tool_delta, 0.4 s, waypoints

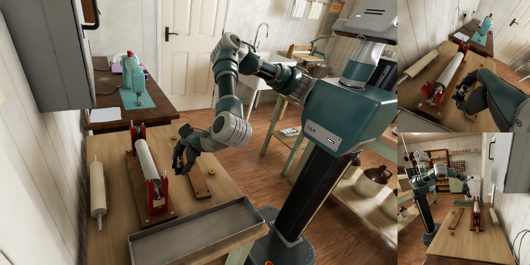R -10 416 445, -26 96 -12, -42 0 91, 30, tips 15 24 124, 24 69 125, 6 69 125, -10 43 56, -22 42 51. Base. Camera 1339, 6 55 84, 99 -10 0

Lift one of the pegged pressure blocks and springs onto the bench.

R461505582501498500486t501518496i499493498m499490497r500500500l501499500 B500500500
